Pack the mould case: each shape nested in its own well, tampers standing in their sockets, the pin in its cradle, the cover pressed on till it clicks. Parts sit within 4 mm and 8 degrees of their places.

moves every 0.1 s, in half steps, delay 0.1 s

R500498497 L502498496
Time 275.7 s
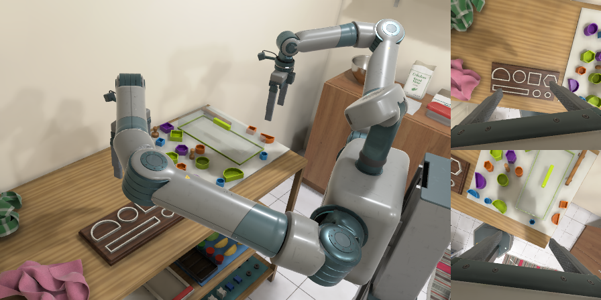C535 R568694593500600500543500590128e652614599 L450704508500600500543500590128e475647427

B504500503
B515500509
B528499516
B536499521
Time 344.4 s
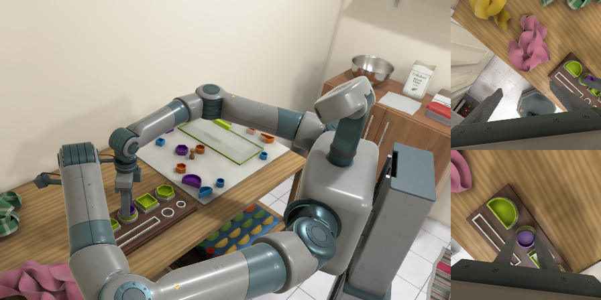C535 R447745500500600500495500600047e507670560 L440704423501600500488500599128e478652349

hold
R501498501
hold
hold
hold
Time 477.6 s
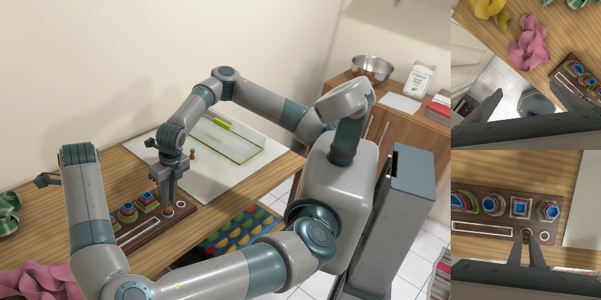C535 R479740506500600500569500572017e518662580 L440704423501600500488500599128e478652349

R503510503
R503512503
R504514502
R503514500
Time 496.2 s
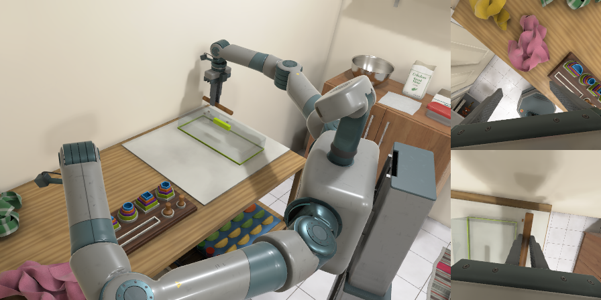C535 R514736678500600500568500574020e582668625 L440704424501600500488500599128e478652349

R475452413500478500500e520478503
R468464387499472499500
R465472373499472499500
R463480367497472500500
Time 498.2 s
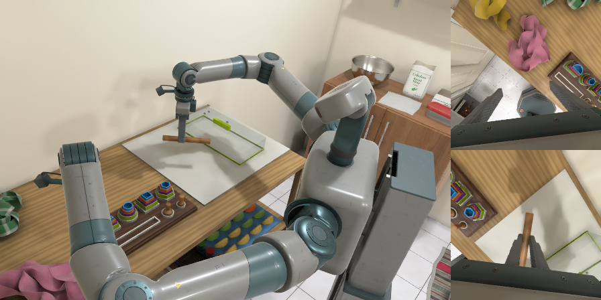C535 R482725576500600500496500600020e558659615 L440704423501600500488500599128e478652349

R464504369499472501500e414496441
R464504369499472501500
R462504370499472501500
R463504367499472501500
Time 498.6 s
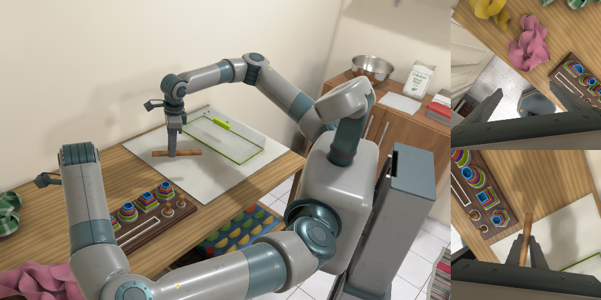C535 R475726554500600500479500598020e543658605 L440704423501600500488500599128e478652349

R461504369499472501500
R464504369500472500500e418498410
R464506369500472500500
R464506369499472501500
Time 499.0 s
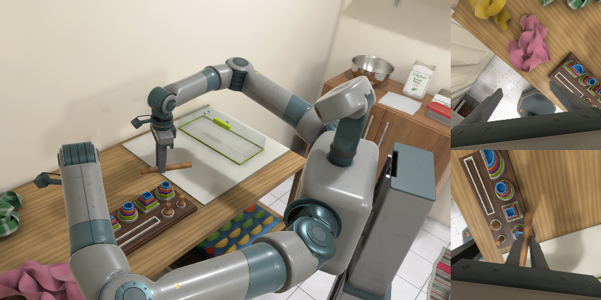C535 R468727531500600500463500593020e528658592 L440704423501600500488500599128e478652349

R464508369499472501500
R464508372499472501500
R464508372499472501500e438508388
R462510370500472503500
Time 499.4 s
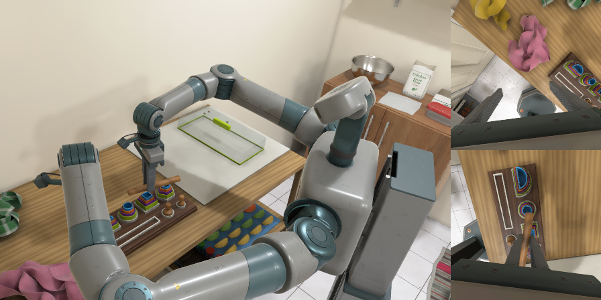C535 R461728509501600500448500585020e515659574 L440704423501600500488500599128e478652349

R464514372500472503500
R468518382500472503500
R473524399499472501500
R482536429499478501500
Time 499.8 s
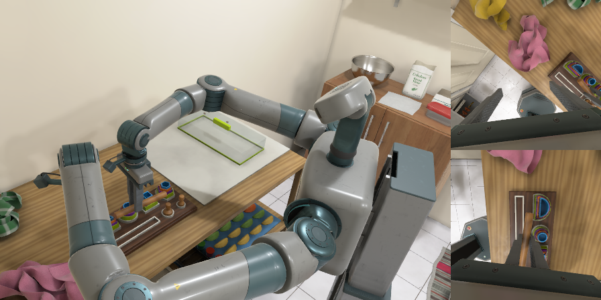C535 R455731487500600501434500575020e506661554 L440704423501600500488500599128e478652349

R488550459499486501500e487532457
R496560482499492501500
R500560494
R503542500
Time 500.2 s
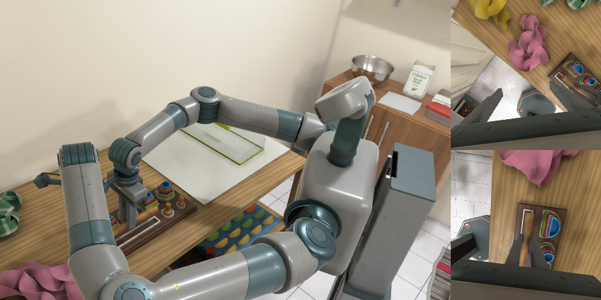C535 R452739477500600500427500568020e503666545 L440704423501600500488500599128e478652349

hold
hold
hold
hold
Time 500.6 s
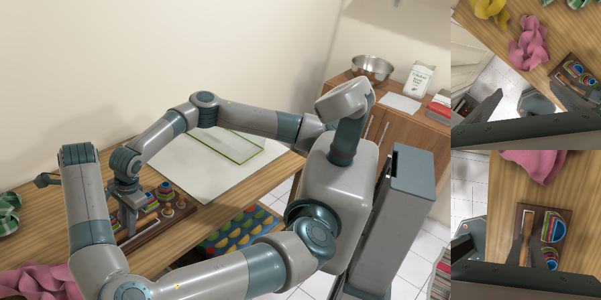C535 R452744477500600500426500567020e503669545 L440704423501600500488500599128e478652349

hold
hold
hold
R503498503
R504498504
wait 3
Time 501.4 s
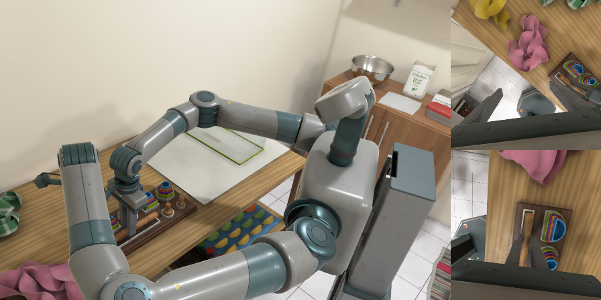C535 R452744477500600500426500567020e503669546 L440704423501600500488500599128e478652349

R503500497
R503502497
R503506497
R503508500
R503510500
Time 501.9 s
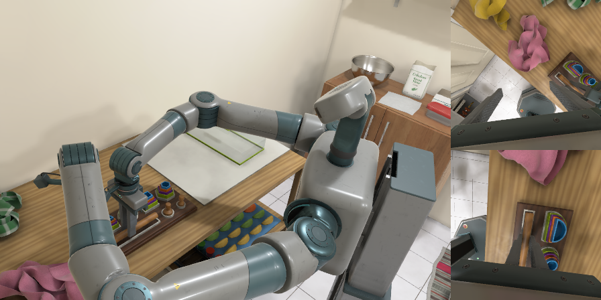C535 R452745477500600500426500567020e503670545 L440704423501600500488500599128e478652349

R503510500
R503510500
R501508501
R503506503
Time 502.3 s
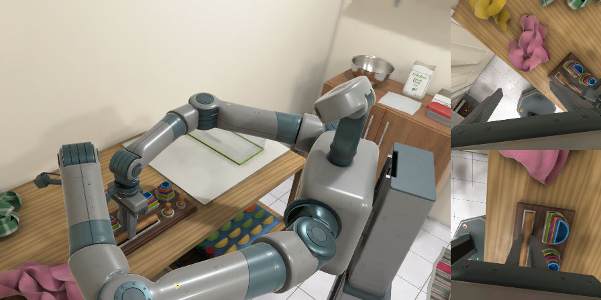C535 R452747477500600500426500567020e503671545 L440704423501600500488500599128e478652349

R503504503
hold
hold
hold
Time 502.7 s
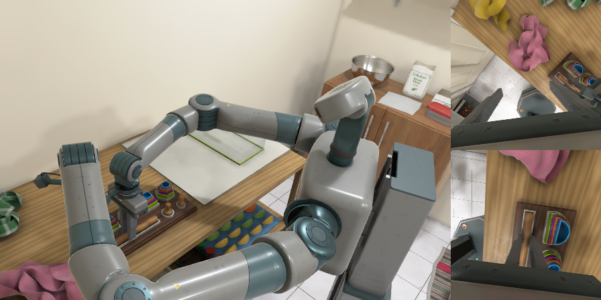C535 R452748477500600500426500567020e503672545 L440704423501600500488500599128e478652349

R503498500500500500510
hold
hold
hold
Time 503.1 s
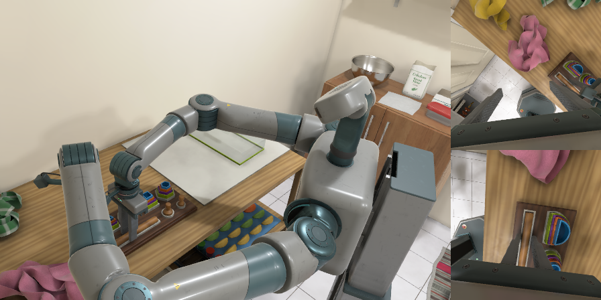C535 R452748477500600500426500567030e503672545 L440704423501600500488500599128e478652349

hold
hold
R503472503
R504446507501502501500
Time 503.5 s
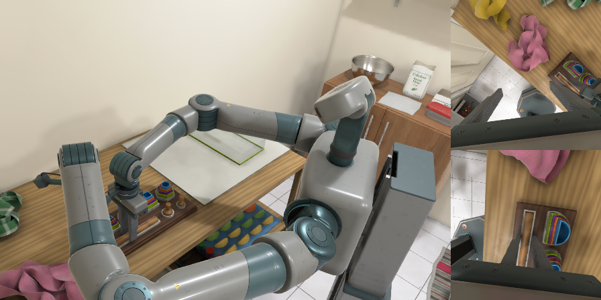C535 R452748477500600500426500567030e503672545 L440704423501600500488500599128e478652349

R513430526501508501500e509458527
R526432550500514500503e517458553
R540442583500524500500e529462586
R549452607499530499500e538468604
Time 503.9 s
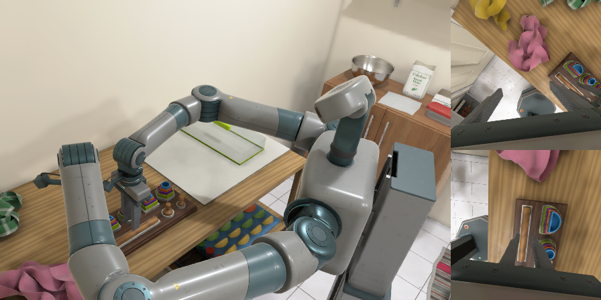C535 R454738482499600500430499571033e504666549 L440704423501600500488500599128e478652349

R558462622499534499500e549476619
R560470628499536499500e558482622
R562476629500538500500e563482616
R563480630501538499500
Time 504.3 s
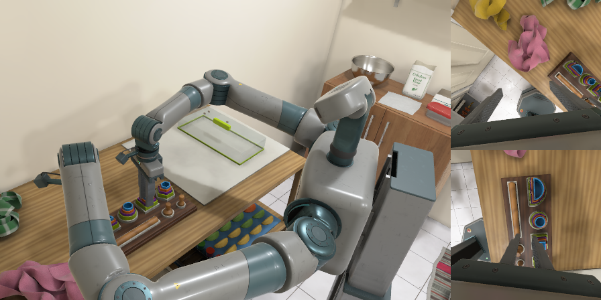C535 R463732502499600500445500584033e512661569 L440704423501600500488500599128e478652349

R563484630500538497500
R562486632500536497500
R562488632500536497500
R562490632501536499500e591496596
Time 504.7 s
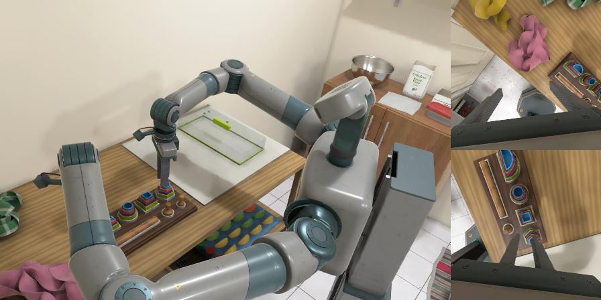C535 R473729524499600500465500594033e525659589 L440704423501600500488500599128e478652349

R562492632501538499500e598494592
R563492630500538500500
R563494630500538500500
R563492630501536499500
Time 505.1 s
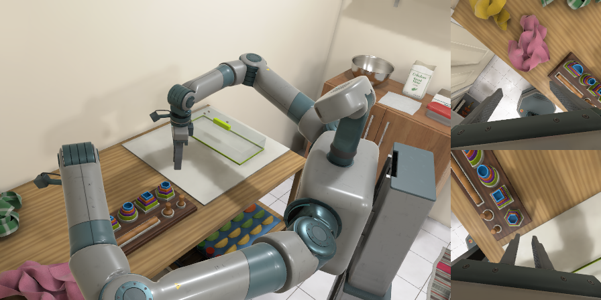C535 R484728546499600500487500599033e542658605 L440704423501600500488500599128e478652349

R562494632500536497500
R560494630500536497500e607506558
R560494630500538500500e610508552
R560494630501538499500e605506544
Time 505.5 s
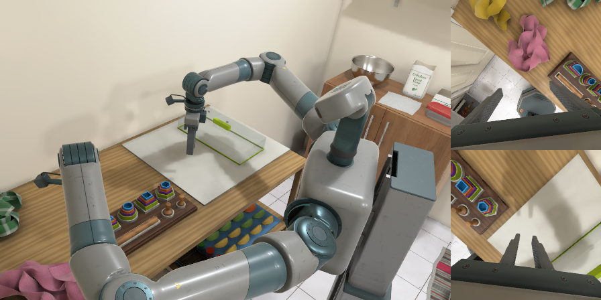C535 R494727569500600499508501600033e561659617 L440704423501600500488500599128e478652349

R563496630501536499500e605510538
R562496629501536499500e602512532
R560496630500536500500e600512527
R560496630500538500500
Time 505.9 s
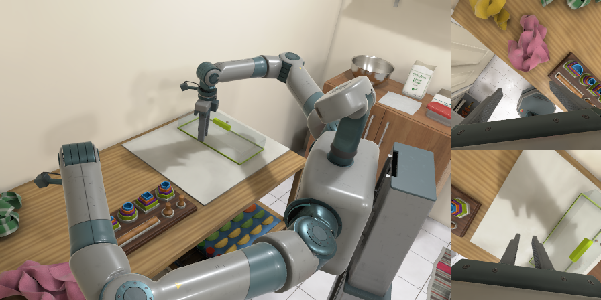C535 R504726591500600500530501595033e580661624 L440704423501600500488500599128e478652349

R560498630501538499500
R562498629503536500500
R559500626503536500500
R556502620503536500500
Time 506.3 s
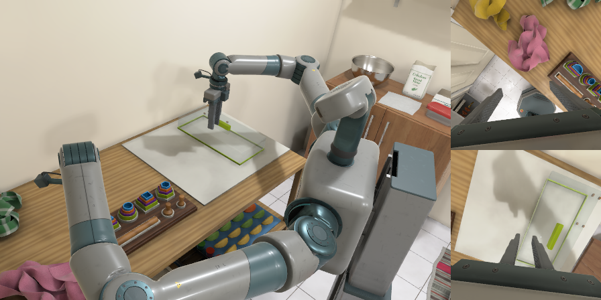C535 R514726613500600499550501587033e596663627 L440704424501600500488500599128e478652349

R548506600501532499500
R538508577501524499500e534504501
R524506546500516500500
hold
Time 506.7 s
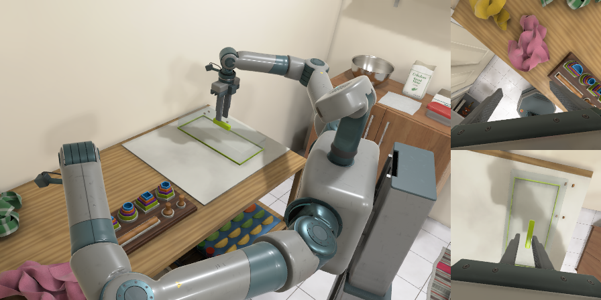C535 R522728630500600499564500576033e606666628 L440704424501600500488500599128e478652349

R506498506
R503496500503500500500
hold
hold
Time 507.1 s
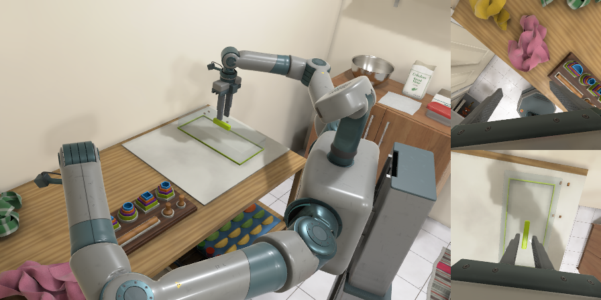C535 R523728632500600500566500575033e608666628 L440704424501600500488500599128e478652349

hold
hold
R500498497
R499498496
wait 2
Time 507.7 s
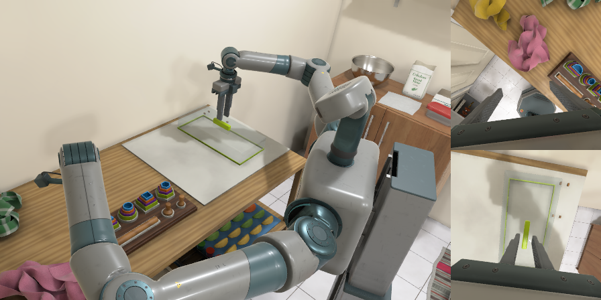C535 R522728631500600500566500575033e608666628 L440704424501600500488500599128e478652349

hold
hold
R501512499
R503524500
R504536502
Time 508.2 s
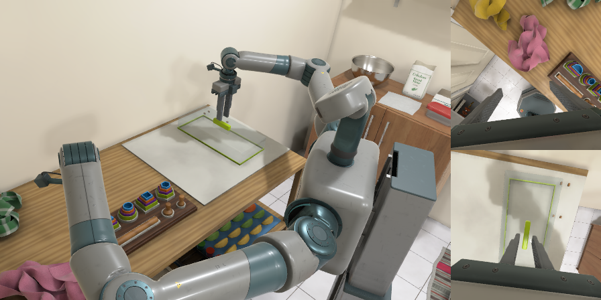C535 R522729631500600500566500575033e608666628 L440704424501600500488500599128e478652349

R504538502
R503534500
R503526497
R503518497
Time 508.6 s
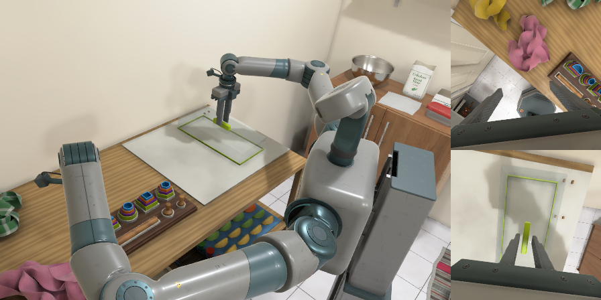C535 R523735632500600500566500575033e608668628 L440704424501600500488500599128e478652349

R501510499
R501504499
hold
hold
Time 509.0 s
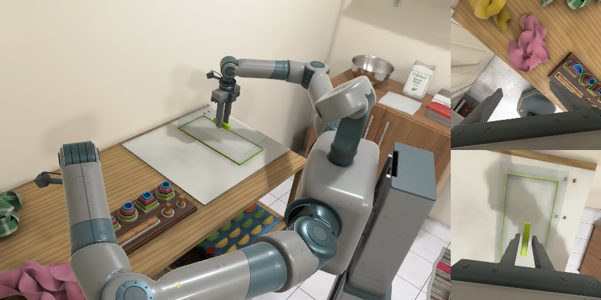C535 R523737632500600500566500575033e608669628 L440704424501600500488500599128e478652349

R501498499500498500467
hold
hold
R501498499
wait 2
R500474494500496500500
